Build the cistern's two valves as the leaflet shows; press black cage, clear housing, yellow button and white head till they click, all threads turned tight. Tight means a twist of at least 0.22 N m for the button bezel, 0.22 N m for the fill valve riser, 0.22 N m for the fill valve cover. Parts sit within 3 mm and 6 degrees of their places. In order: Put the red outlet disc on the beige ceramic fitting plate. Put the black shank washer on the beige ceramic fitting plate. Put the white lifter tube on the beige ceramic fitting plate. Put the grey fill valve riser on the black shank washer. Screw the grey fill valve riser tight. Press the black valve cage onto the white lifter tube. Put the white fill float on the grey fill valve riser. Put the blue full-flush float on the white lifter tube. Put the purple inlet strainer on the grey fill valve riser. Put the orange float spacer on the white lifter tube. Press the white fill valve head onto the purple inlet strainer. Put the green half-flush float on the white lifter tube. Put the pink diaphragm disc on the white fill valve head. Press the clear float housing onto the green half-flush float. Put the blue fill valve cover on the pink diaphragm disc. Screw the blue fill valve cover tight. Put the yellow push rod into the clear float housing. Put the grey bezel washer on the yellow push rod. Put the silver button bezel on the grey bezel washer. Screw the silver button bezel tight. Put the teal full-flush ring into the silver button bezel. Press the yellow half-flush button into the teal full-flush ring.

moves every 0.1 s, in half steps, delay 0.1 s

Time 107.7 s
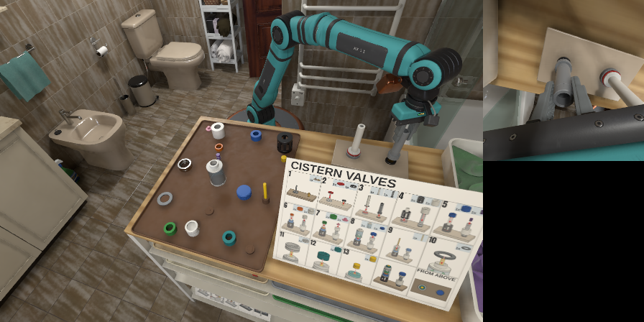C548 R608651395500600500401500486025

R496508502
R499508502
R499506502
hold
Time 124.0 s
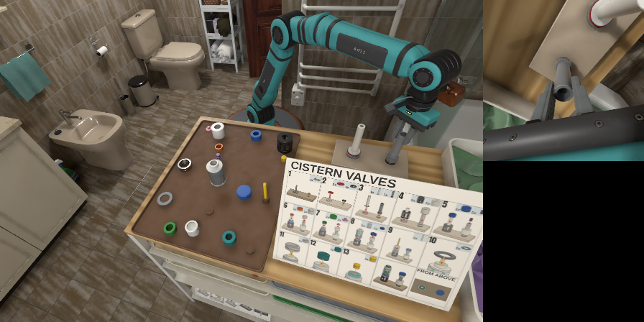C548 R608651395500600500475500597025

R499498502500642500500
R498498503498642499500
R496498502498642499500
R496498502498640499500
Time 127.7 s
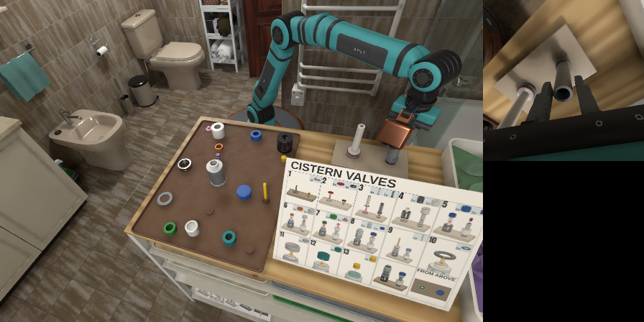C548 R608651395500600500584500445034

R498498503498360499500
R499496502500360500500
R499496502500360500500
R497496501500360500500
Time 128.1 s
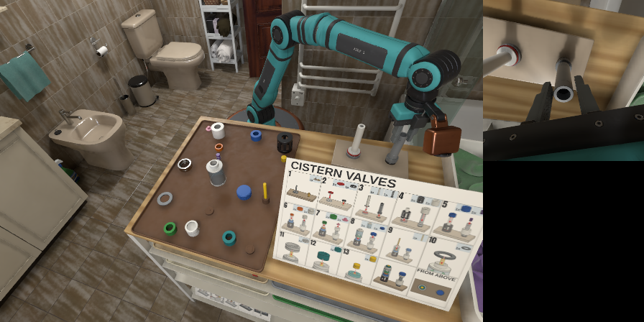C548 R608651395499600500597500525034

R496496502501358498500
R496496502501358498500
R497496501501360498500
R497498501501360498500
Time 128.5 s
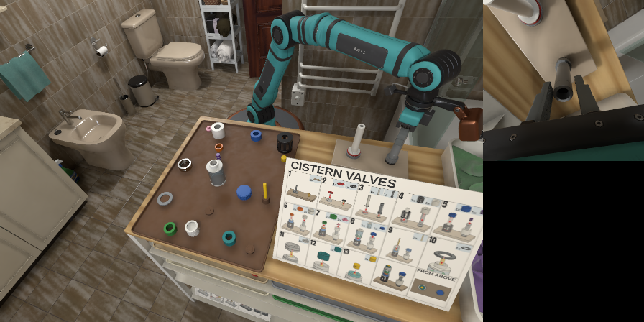C548 R608651395500600500546500589034

R497498501500360500500
R499498502500360500500
R499496502500360500500
R499496502501360498500
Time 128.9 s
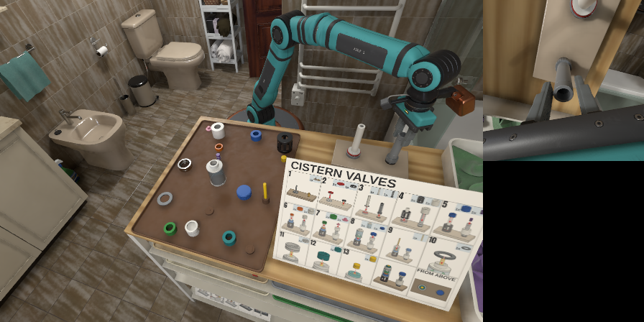C548 R608651395500600500465500594034

R497496501500358500500
R497496501500358500500
R496496502500358500500
R498498503502368501500
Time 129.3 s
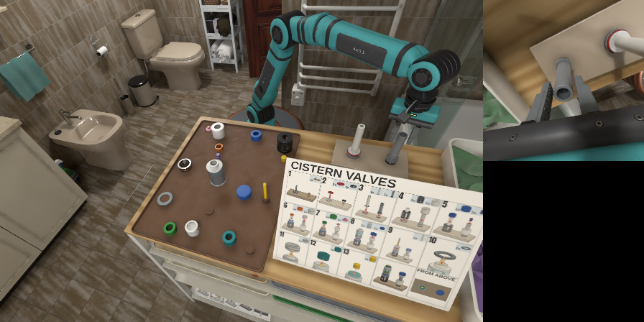C548 R608651395500600499411501546034

R498498503502406501500
R499498502
hold
hold
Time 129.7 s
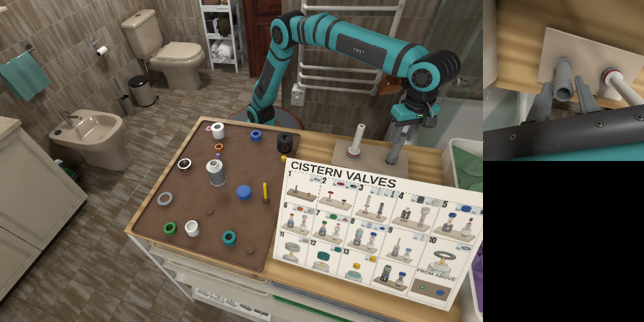C548 R608651395500600500401500485034

hold
R497496501498500499480
hold
hold
R498496503500500500500
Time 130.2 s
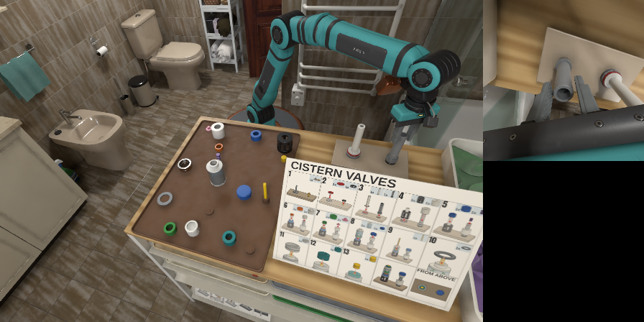C548 R608651395500600500401500485034

hold
hold
hold
hold
R497498501500526500500
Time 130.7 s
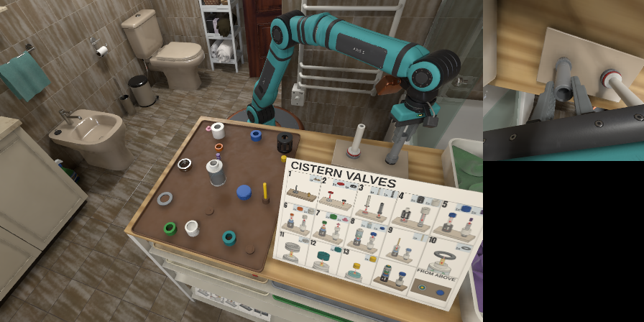C548 R608651395500600500401500485025

R497498501500570500500
R497498501500612500500
R498498503500632500500
R498498503500638500500
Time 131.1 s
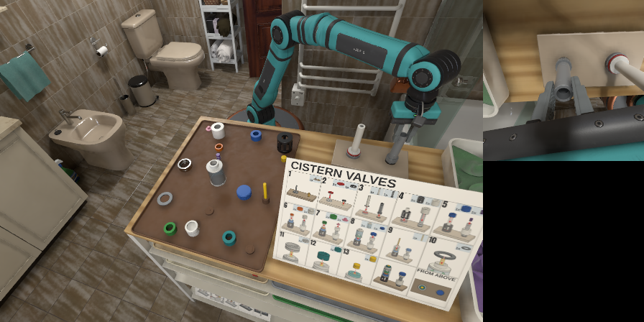C548 R608651395500600500407500537025

R498498503500640500500
R498498503500640500500
R498498503500642500500
R498498503500640500500
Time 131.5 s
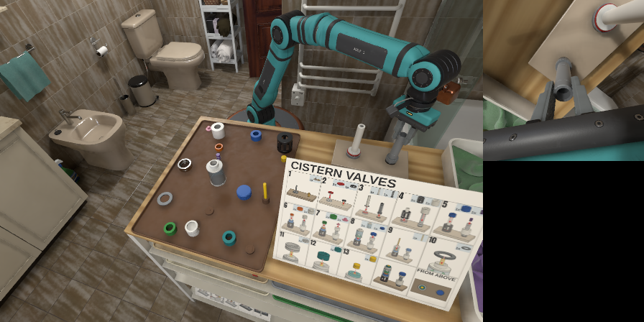C548 R608651395500600500455500589025

R499498502500642500500
R499498502500640500500
R499498502500640500500
R499498502500640500500
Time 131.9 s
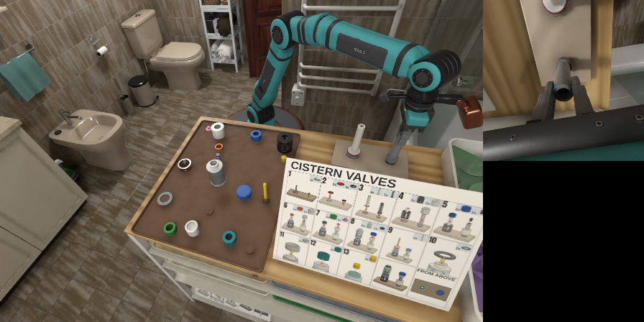C548 R608651395500600500537500593025

R499498502500642500500
R499498502500642500500
R499498502500640500500
R499498502500640500500
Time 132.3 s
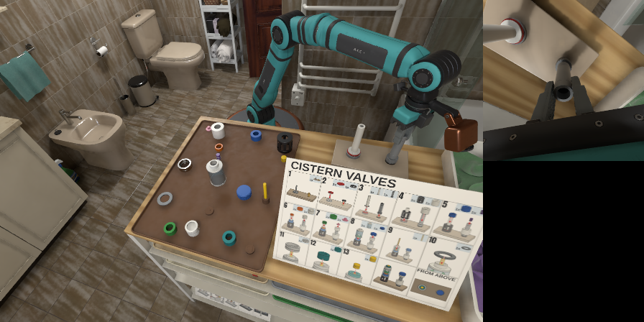C548 R608652395500600500597500525025

R499498502500640500500
R499498502500642500500
R499498502500642500500
R499498502500640500500
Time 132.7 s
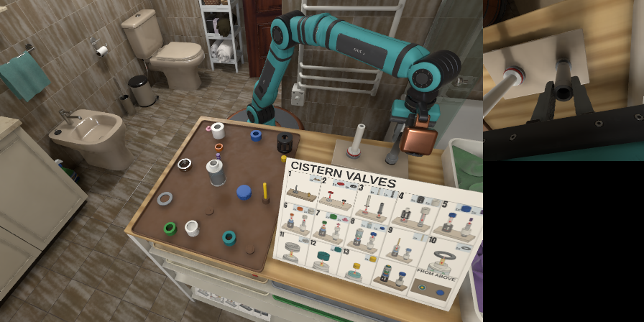C548 R608652395500600500583500445025

R499498502500640500500
R499498502500640500500
R499498502500642500500
R499498502500640500500
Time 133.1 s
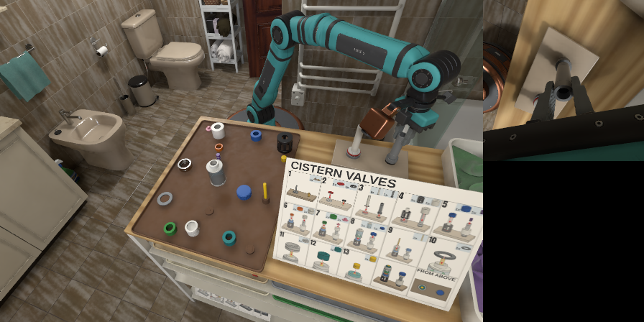C548 R608652395500600500515500401025

R497498501500640500500
R497498501500616500500
R496498502500572500500
hold
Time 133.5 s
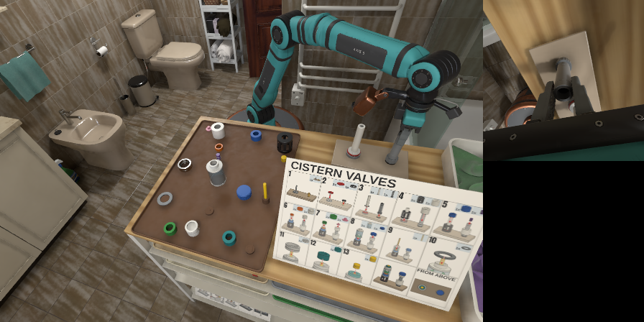C548 R608652395500600500448500415025

hold
hold
hold
R499496502500500500510
R499496502500500500509
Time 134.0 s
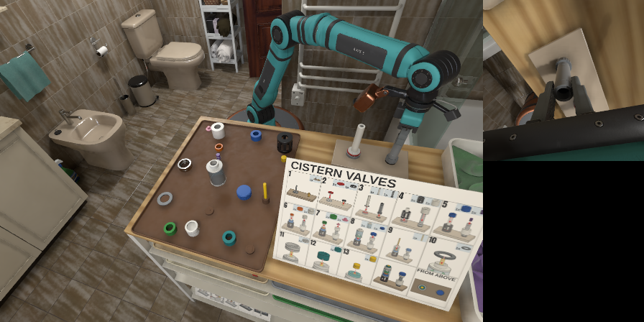C548 R608652395500600500445500416026

hold
hold
R496498502500476500500
R496498502500436500500
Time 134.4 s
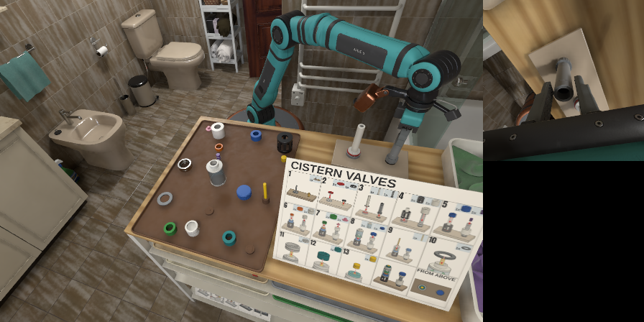C548 R608652395500600500447500415034

R496498502500396500500
R499496502500374500500
R499496502498368499500
R499496502498368499500
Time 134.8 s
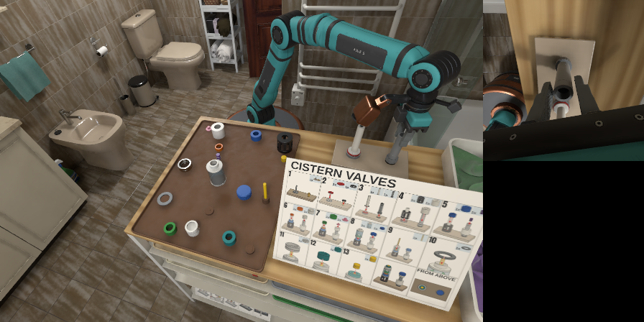C548 R608652395500600501511501401034

R496496502498368499500
R496496502498368499500
R496498502498368499500
R499498502498368499500
